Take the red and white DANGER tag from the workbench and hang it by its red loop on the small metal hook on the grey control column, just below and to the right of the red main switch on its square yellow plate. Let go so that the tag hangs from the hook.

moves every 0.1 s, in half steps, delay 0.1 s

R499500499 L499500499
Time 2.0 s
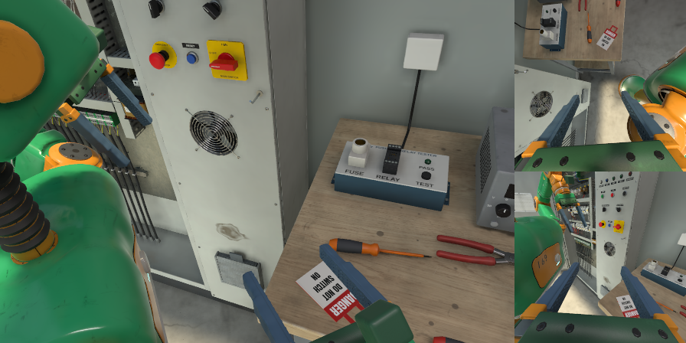C539 R504589314460519590592509539080e500615242 L450585372538592506478515404080e386559377

L509508505499504499500
L524522515494510497500
R499500501 L544538523490516496500
L564552525486522495500
L578564519483530492500
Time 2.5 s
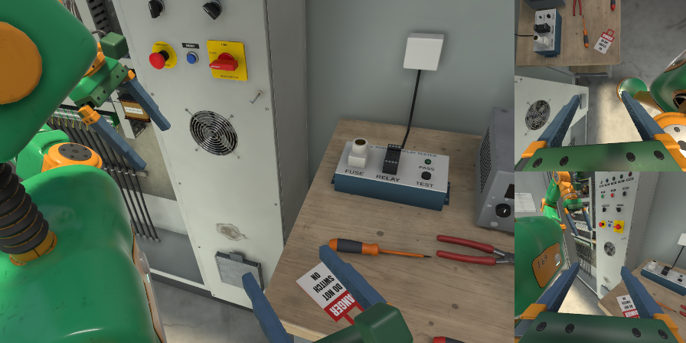C539 R503589313460519590592509539080e500615242 L459592376540591494467508406080e391563387

L585572509481534491500
L589574499481536488500
L590574489483534486500
L590574481484532482500
L590576475484530482500
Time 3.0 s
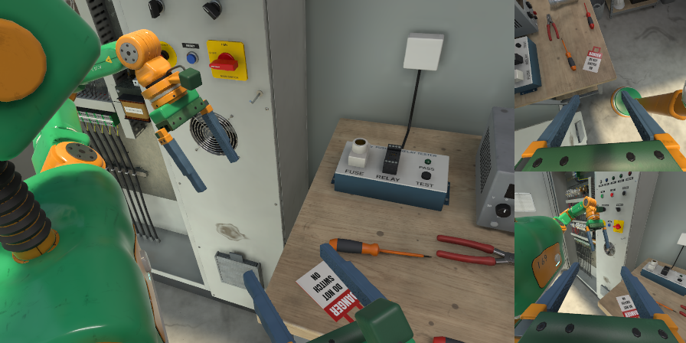C539 R504589314460519590592509539080e500615241 L483613375542584464439496421080e409577404

L588578471484526482500
L588582468487522482500
L587584467488516480500
L584586464488512480500
L573586464490510485500
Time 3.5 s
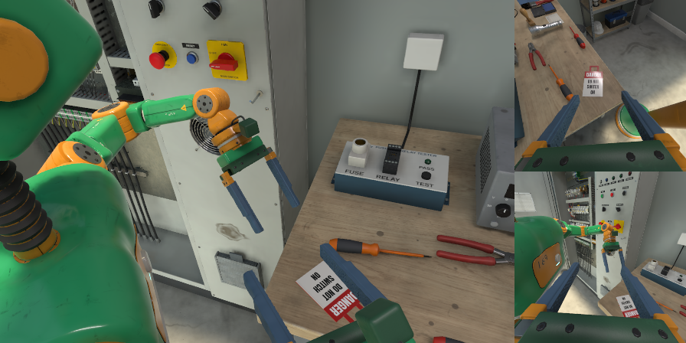C539 R504589314460519590592509539080e500615241 L504633367543572445424496435080e426597407

L560580469491508486500
L545570476494504486500
L526558484497502489500
L514542491498502493500
L507528496
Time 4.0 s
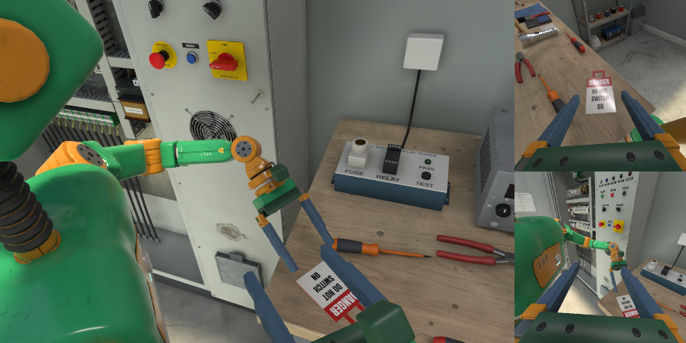C539 R504589314460519590592509539080e500615241 L517652360546563437420499440080e437613399

L501516499
hold
hold
hold
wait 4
L501522496
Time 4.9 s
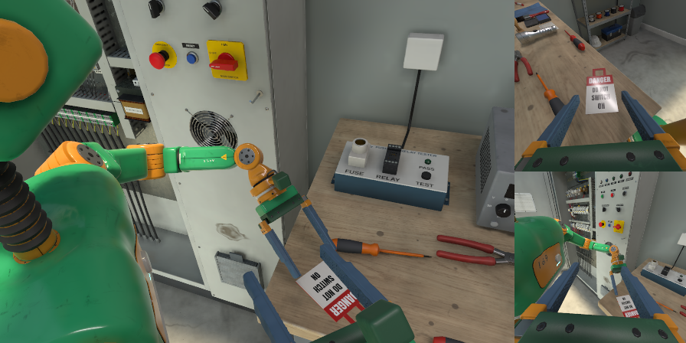C539 R504589314460519590592509539080e500615241 L517655360546563437420500440080e438615398

L504544493501500499500
L504544493
L503532494
L500524497
L499516499
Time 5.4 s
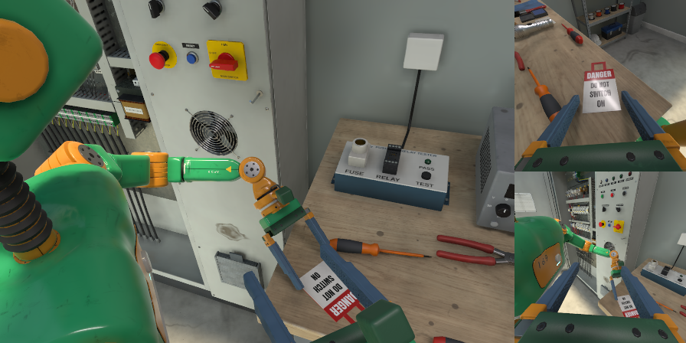C539 R504589314460519590592509539080e500615241 L518664358547562437420500441080e440618395

L497510500
hold
L499510501503500500495
hold
L499512501503500500495
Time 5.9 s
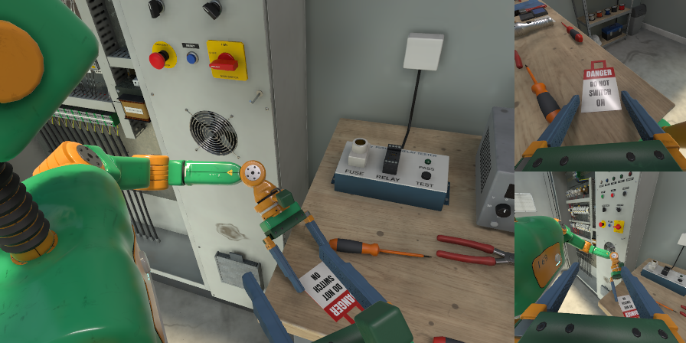C539 R504589313460519590592509539080e500615242 L518665358547562437420500440079e440619394

L500512503503500500495
hold
L501512501504500501495
hold
L500512503504500501504
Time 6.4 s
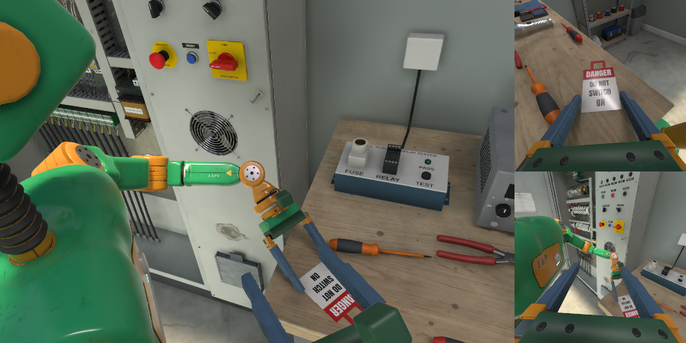C539 R503589313460519590592509539080e500615242 L518665358547561437420500440074e440619394

hold
hold
hold
L493506507503496500500
L482502510503490500500
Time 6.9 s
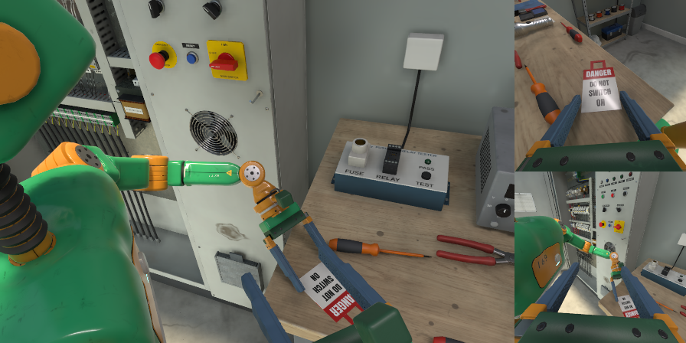C539 R503589313460519590592509539080e500615242 L518665358547562437420500440074e440619394

L464500518503482500500
L447500524503476500500
L436500527503470500500
L433500527501466501500
L438502527501468501500
